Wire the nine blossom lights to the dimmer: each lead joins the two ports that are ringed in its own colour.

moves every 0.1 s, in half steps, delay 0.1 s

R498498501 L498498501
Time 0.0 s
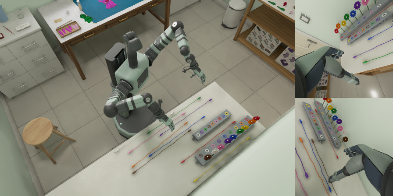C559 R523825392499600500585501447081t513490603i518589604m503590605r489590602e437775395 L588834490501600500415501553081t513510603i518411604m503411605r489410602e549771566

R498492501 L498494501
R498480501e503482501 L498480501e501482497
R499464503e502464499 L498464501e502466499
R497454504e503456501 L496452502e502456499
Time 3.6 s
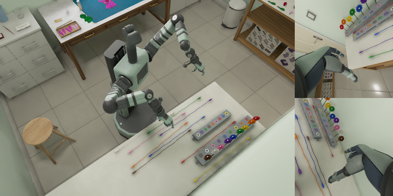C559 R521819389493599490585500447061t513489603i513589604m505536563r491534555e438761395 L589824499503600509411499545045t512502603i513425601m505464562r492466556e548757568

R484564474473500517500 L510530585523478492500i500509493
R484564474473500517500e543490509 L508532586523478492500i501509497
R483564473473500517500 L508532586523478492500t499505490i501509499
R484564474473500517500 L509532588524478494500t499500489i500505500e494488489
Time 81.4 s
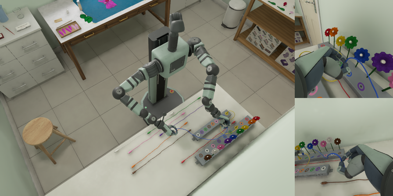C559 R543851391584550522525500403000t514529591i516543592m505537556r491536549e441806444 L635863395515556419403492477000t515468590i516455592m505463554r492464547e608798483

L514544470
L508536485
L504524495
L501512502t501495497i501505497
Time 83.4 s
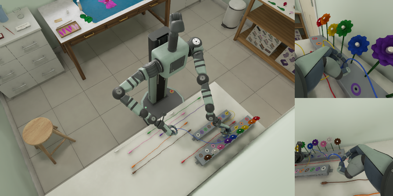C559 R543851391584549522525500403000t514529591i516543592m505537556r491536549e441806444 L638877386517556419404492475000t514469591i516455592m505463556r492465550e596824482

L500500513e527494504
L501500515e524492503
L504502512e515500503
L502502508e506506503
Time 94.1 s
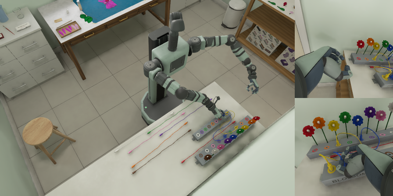C559 R644881435583555510507507401000t517530589i519543591m506538553r491536547e550809442 L696860472444550434424500564012t514478590i514443592m505463563r492466556e658807564

R496514502
R497506499
R497500499
R497498499
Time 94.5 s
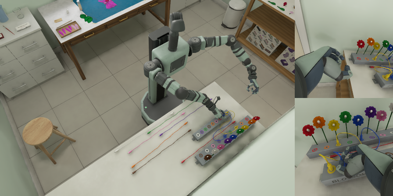C559 R644881435582556511508508401000t517530590i519543592m506538553r491536547e550808442 L697860471444550434424500565012t514478590i514443592m505463563r492466556e658807564

R497498499
hold
hold
R497498499 L494496501503500496500
R497496499t499504498i498496497m500499501r500499501 L490496503507502492500
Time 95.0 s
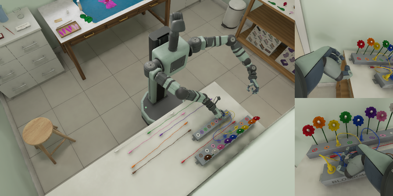C559 R644881434582556511508508401000t516529591i519543592m506538553r491536547e550808442 L697860471444550434424500564012t514478590i514443592m505463563r492466556e658807565

R493494499t499498499i497504499m500499505r500499504 L487494505510502488500
R488488499t499493501i496513500m500498507r500497506 L483492507513502486500
R477480499t500492502i498514500m500499507r500498506 L480492506516504483500
R464468501t500495500i499510500m500499503r500499505 L480492506517504480500
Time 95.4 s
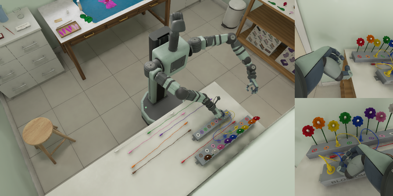C559 R643880434582556511508508401003t514527590i516548591m506537558r491535551e549807441 L695860472448559438424501565012t514478590i514443592m505463563r492466556e657803567

R457450504i500503500m500501503 L481492507517502480500
R454432508 L481492507518502482500e497488511
R455428510499498503500 L481492507519504481500
R459436508497496508500 L480492506518504479500
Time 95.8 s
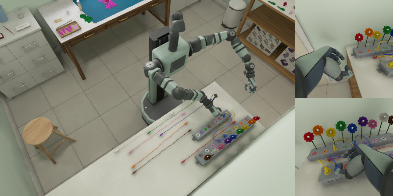C559 R634869435582556511508508401012t514522590i515557591m506537562r491534555e542798436 L692859474456573448426504567012t514478590i514443592m505463563r492466556e656799571

R455458487492494515500 L480492506517504480500
R449482463489492522500 L480494506518504482500
R446498444487490527500 L480492506518502482500
R444508436486488530500 L480492506517502480500
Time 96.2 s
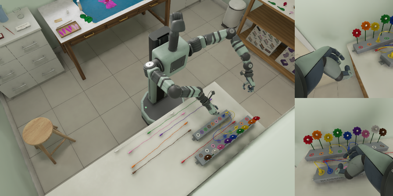C559 R624860432575565511512503401012t514522590i515557592m506537563r491534556e534787432 L688858475467585460429505570012t514478590i514443592m505463563r492466556e656795572

R443510433484488531500e461482486 L480492506517504480500
R444510435483488529500 L480492506518504482500
R444512435483488529500 L480494506518504482500
R445510434484488531500 L480494506517504480500
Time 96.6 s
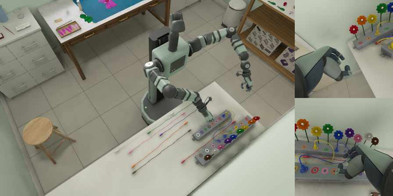C559 R612863417557582509521495402012t514522590i515557592m506537563r491534556e526782430 L685857477480594472431506572012t514478590i514443592m505463563r492466556e655792572

R444512435484488531500 L480494506517502480500
R444512435484488531500 L480494506518502482500
R444512436484488531500 L478494505519504481500
R446510436483488529500 L480494506518504479500
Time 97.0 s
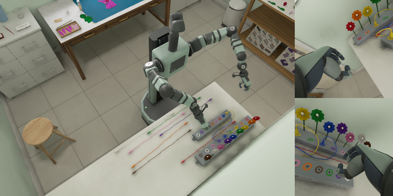C559 R599867402536593502532490406012t514522590i515557592m506537563r491534556e521779429 L682857479493599486434506575012t514478590i514443592m505463563r492466556e655787569

R444512436483488529500 L480496506517502480500
R444512435484488531500 L480494506518502482500
R444512435484488531500 L480494506518504482500
R444512436484488531500 L480496506517504480500
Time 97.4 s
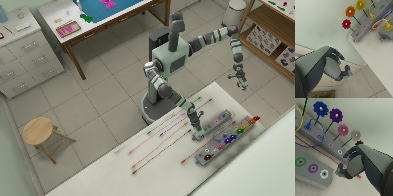C559 R587870387514599493544488411012t514522590i515557592m506537563r491534556e519777429 L678856480508600499436506577012t514478590i514443592m505463563r492466556e654780563

R444514436483488529500 L480496506517502480500
R444514436483488529500e503518494 L479496507518502482500
R444514436484488531500e505522493 L479496507518504482500
R443516437484488531500 L480496506517504480500
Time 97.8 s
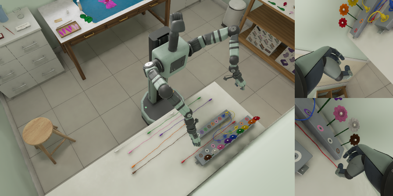C559 R574873372492598481555488417012t514522590i515557592m506537563r491534556e520779428 L675855482523597512439505579012t514478590i514443592m505463563r492466556e652774554

R445514438483488529500 L480496506517502480500
R445514438483488529500 L481496507518502482500
R444514436483488529500 L481496507518504482500
R444516439483488529500 L480496506518504482500e478488437
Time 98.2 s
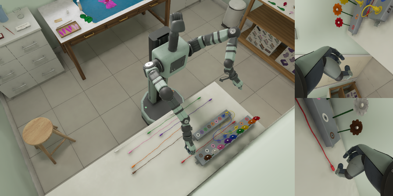C559 R561876357473591468565493424012t514522590i515557592m506537563r491534556e521784427 L671854483537590523441503581012t514478590i514443592m505463563r492466556e648768543

R449518445485490528500 L482496505518502482500
R458522454487492523500 L485498506516502483500e470488437
R471524470490494516500 L488498506511502487500e467486450
R483520484496496509500 L490498507507500492500e473488462
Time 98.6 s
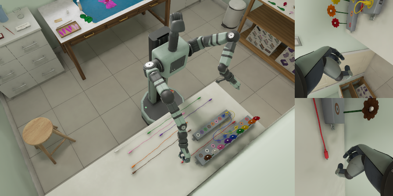C559 R550881344458579456572499430012t514522590i515557592m506537563r491534556e524793426 L668854484550580533444501583012t514478590i514443592m505463563r492466556e642765530

R494510497 L496498505504500495500
R498502501498500501500
L499500503
hold
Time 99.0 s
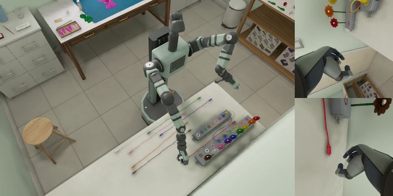C559 R548884342456577453573501432012t514522590i515557592m506537563r491534556e524797425 L667853485553577536444500583012t514478590i514443592m505463563r492466556e638763525

hold
hold
L499500503
R500496504 L500500504
hold
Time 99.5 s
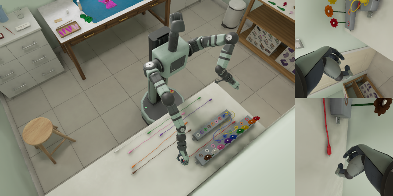C559 R548884342456576453573500432012t514522590i515557592m506537563r491534556e524797425 L667854485553577536444500583012t514478590i514443592m505463563r492466556e638763525

hold
hold
R510512511
R522526520
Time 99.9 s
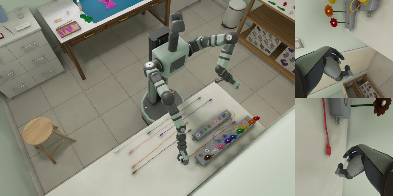C559 R548884342456576453573500432012t514522590i515557592m506537563r491534556e524797425 L667854485553577536444499583012t514478590i514443592m505463563r492466556e638763525

R532534526498502501500
R532534526
R524530519
R510522511
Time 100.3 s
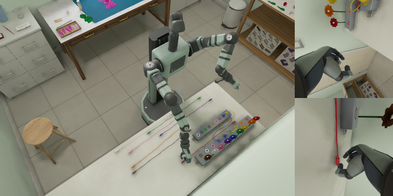C559 R555892347455576453572501431012t514522590i515557592m506537563r491534556e529802427 L667854485553577536444499583012t514478590i514443592m505463563r492466556e638763525

R503518505
R499512503
hold
hold
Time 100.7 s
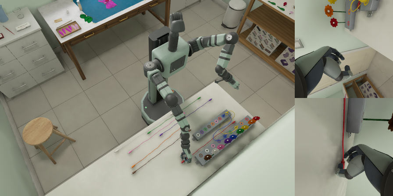C559 R556895348455576453572500431012t514522590i515557591m506537563r491534556e531807428 L667854485553577536444500583012t514478590i514443592m505463563r492466556e638763525

R498500501t500501500i500498500 L494496480500502500500
Rt500505500i500495500 L490494458500504500500
L486490435500506500500
Ri501495500 L483486419499508498500
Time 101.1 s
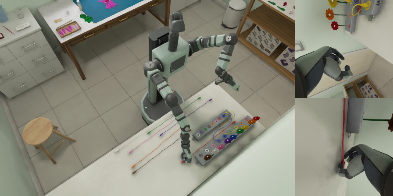C559 R556895348455576453572500431008t514525590i515554591m506537563r491534556e531807428 L666853479554577535446499584012t514478590i514443592m505463563r492466556e637763522

Ri501495500 L481484411499508498500
Ri501495500 L481484406498510501500
Rt500502500i500495500 L481484406498510501500
Ri500496500 L482484408500510500500
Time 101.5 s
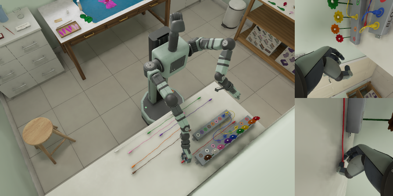C559 R556895348455576453572500431003t514527590i516548591m506537563r491534556e531807428 L662850459556577531451500587012t514478590i514443592m505463563r492466556e631764512

R497498504t500504500i500496500 L479484407500510500500
R496494502t500504500i500496500 L481484406500510500500
R494490501t500504500i500498500 L481484406500510500500
R491484500t501501499i501498499m500500499 L481484406497510499500
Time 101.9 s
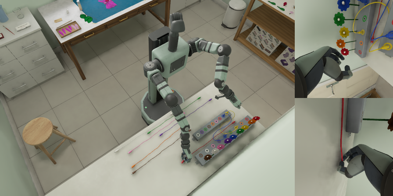C559 R556895348455576453572500431000t514530591i516545592m506537563r491534556e531806428 L658846437558577528458499591012t514478590i514443592m505463563r492466556e622768502

R489482501500502500500t501504497i501495497m500500497r500500498 L481484411497508499500
R485480501500506500500t501504498i501496498 L482484417499508498500
R479482502500510500500m500500497r500500497 L486486433499508498500
R473484505500512500500m500500497 L491490453498506501500
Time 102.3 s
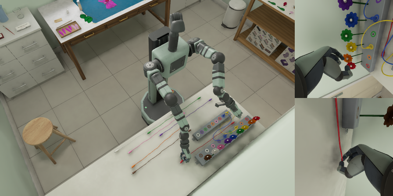C559 R553891347454576455570500429000t514530591i516545592m506537560r491534554e530803427 L654843417560576524464499593012t514478590i514443592m505463563r492466556e612776491

R471486508499516498500r500500498 L497494477
R470486511499518498500
R468488512500518500500
R467490510500520500500m500500499r500501499
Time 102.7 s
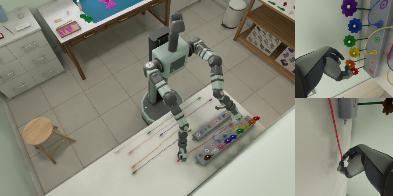C559 R546889349449577460561500421000t514530591i516545592m506537558r491534552e528799427 L653843412560577522465500594012t514478590i514443592m505463563r492466556e608780488

R472494510500518500500
R478494509500514500500
R481494507500512500500
R488494506500508500500
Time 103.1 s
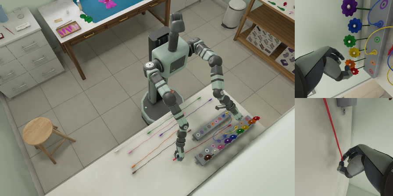C559 R540888350445577467551500414000t514530591i516545592m506537557r491535551e527798426 L653843412560577522465500594012t514478590i514443592m505463563r492466556e608780488

R493494504
R497496504
hold
hold
hold
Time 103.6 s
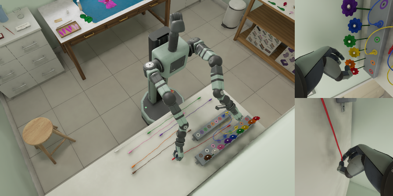C559 R539888351444577469549500413000t514530591i516545592m506537557r491535551e527797426 L653843412560577522465500594012t514478590i514443592m505463563r492466556e608780488

hold
L501498506
hold
L503498505
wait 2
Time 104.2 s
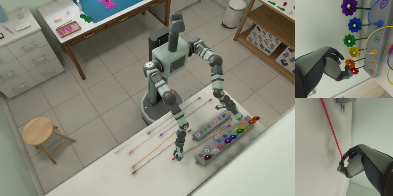C559 R539888351444577469549500413000t514530591i516545592m506537557r491535551e527797426 L653843413560577522465500594012t514478590i514443592m505463563r492466556e609780488

hold
B500498500
B499492500
R499498503 B498484500
L494498501 B497475501
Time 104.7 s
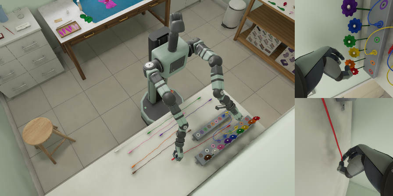C559 R538887350444576468549500413000t514530591i516545592m506537557r491535551e526797426 L652843412560577522465500594012t514478590i514443592m505463563r492466556e608780488

B496466501
B495459501
B495453501
B494448501
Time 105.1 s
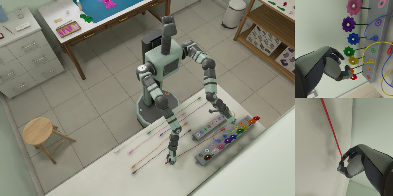C559 R524887343444577468549500413000t514530591i516545592m506537557r491535551e513797419 L638843405560577522465500594012t514478590i514443592m505463563r492466556e595780481

B494444501
B493441501
B493438501
B493437501
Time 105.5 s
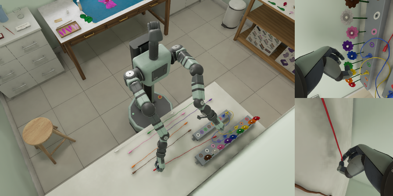C559 R502888330444577468549500413000t514530591i516545592m506537557r491535551e492797407 L616843393560577523465500594012t514478590i514443592m505463563r492466556e573780470

B493438501
B493440501
R502496504 B493442501
B494445501
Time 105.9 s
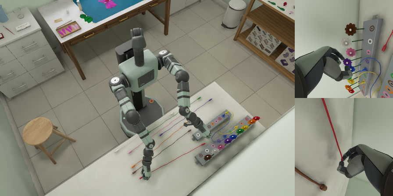C559 R478888317444577468550500413000t514530591i516545592m506537557r491535551e468797394 L591843380560577523464500593012t514478590i514443592m505463563r492466556e549780457

B494451501
B495457501
B496463501
B497470501
